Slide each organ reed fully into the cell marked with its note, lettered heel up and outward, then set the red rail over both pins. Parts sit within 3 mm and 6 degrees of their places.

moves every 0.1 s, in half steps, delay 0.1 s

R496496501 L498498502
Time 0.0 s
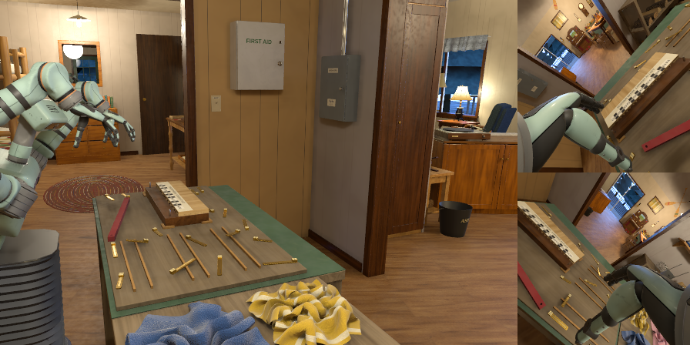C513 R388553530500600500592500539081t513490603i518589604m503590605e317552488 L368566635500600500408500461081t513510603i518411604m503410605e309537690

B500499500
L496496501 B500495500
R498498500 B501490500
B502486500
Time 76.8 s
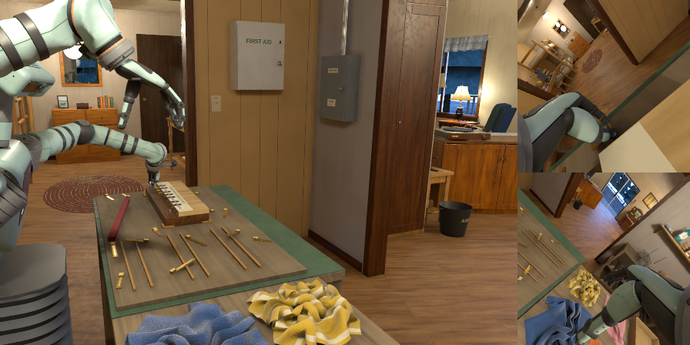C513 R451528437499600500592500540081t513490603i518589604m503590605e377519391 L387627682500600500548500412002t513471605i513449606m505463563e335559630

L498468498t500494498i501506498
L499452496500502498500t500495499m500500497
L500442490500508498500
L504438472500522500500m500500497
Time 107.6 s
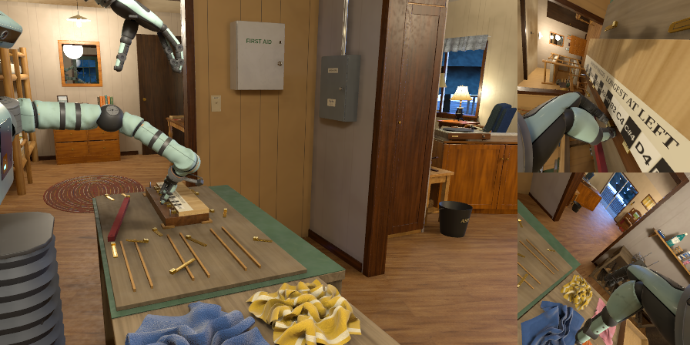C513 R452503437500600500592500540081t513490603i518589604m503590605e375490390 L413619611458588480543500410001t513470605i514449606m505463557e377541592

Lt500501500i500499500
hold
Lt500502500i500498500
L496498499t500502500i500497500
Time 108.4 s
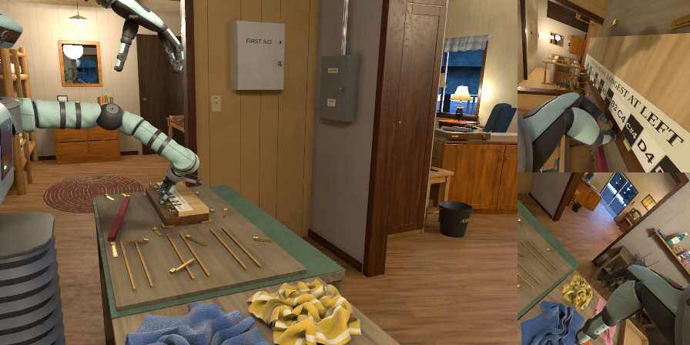C513 R452503437500600500592500540081t513490603i518589604m503590605e375490390 L411619610458588480543500410009t513475605i513444605m505463558e376540593

L483496518i500501500m500500503
L494498523i500503500
L507498519i500503500
L518498515
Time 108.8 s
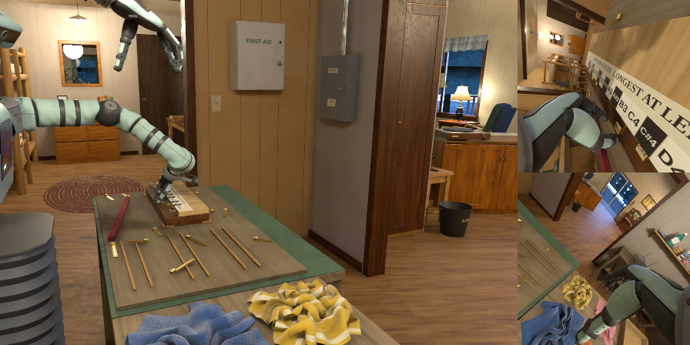C513 R451503437500600500592500540081t513490603i518589604m503590605e375490390 L408618614458588480543500410015t513480605i513441605m505464562e374539596

L517498509t500499500
L509498505
L504496503
hold
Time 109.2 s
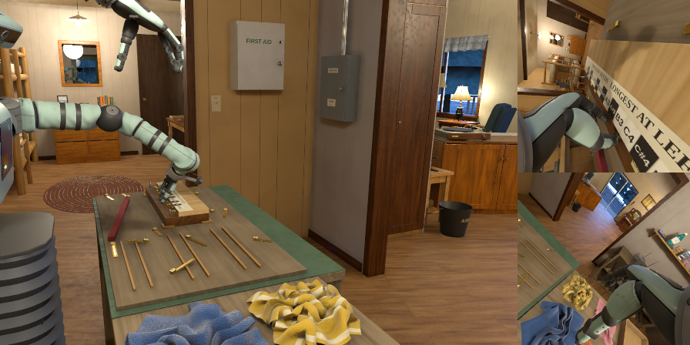C513 R452503437500600500592500540081t513490603i518589604m503590605e375490390 L412619616458588480543500410014t513479605i513442605m505464562e375542594

L491488503500502498500
L483478507503508496500
L467470527503522492500
L452466547504536488500
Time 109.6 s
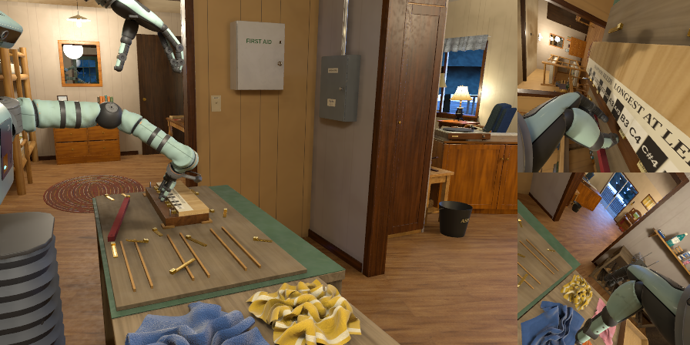C513 R452503437500600500592500540081t513490603i518589604m503590605e375490390 L410616617458589482540500408013t512479605i513442605m505464562e374538596

R494496501 L437468565503550482500
L427476578501560478500
L423484581500566476500
L424492584498566475500
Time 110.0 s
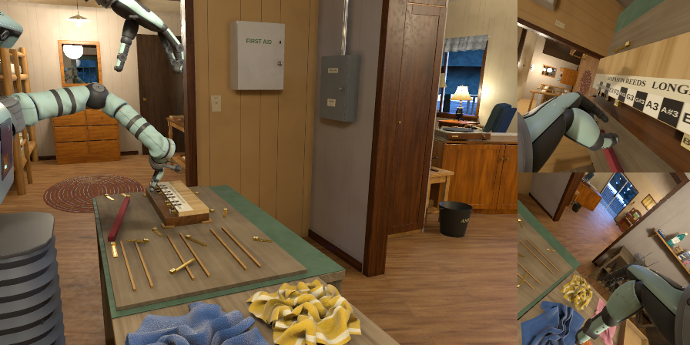C513 R452503437499600500592500540081t513490603i518589604m503590605e375490390 L398611631467594498505500400013t512479605i513442605m505464562e354524614

L424500586494566475500
L424508586491564476500
L426520584491562478500
L429534582489560480500
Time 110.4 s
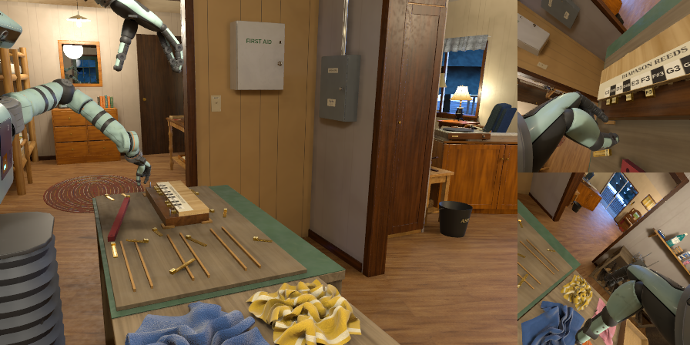C513 R451503437500600500592500540081t513490603i518589604m503590605e375490390 L381612651488599505451499413013t512479605i513442605m505464562e312523626

L441540570490550484500
L456536552492538489500e486508500
L475520529495520493500
hold
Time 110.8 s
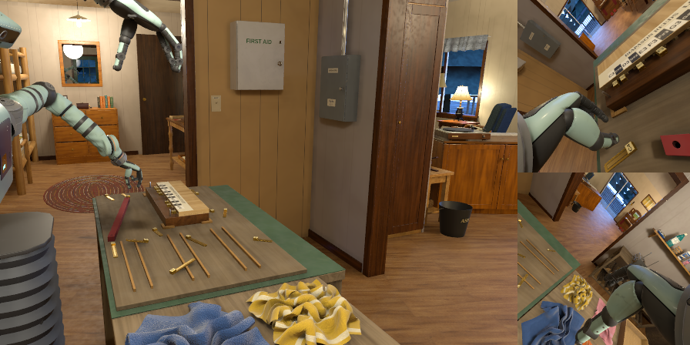C513 R451503437500600500592500540081t513490603i518589604m503590605e375490390 L371620663498600500426499433013t512479605i513442605m505464562e305524626

L498496502
hold
L497498495500500500500t500499500i500501500
L493502483500502500500t501494499i501505499
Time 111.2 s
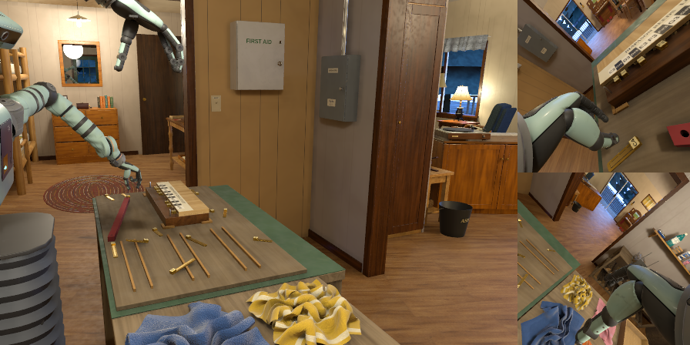C513 R451503437500600500592500540081t513490603i518589604m503590605e375491390 L370620665500600500424500435013t512479605i513442605m505464562e305525626

L486508470t500498500i500502500
L483514465500502500500
L484520469
L491520482t500501500
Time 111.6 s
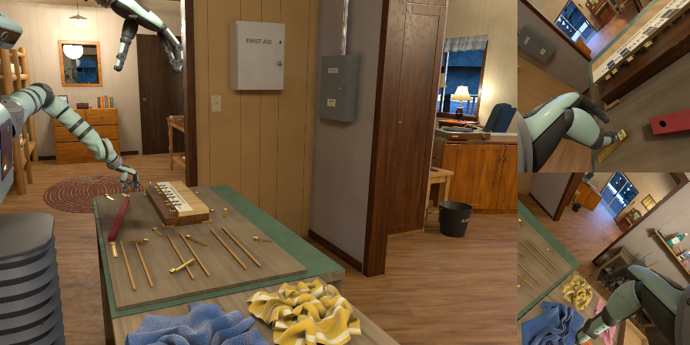C513 R451503437500600500592500540081t513490603i518589604m503590605e375491390 L367623659500600500423500436010t513476605i513444605m505464562e301527626

L497518493
hold
L498500498
hold
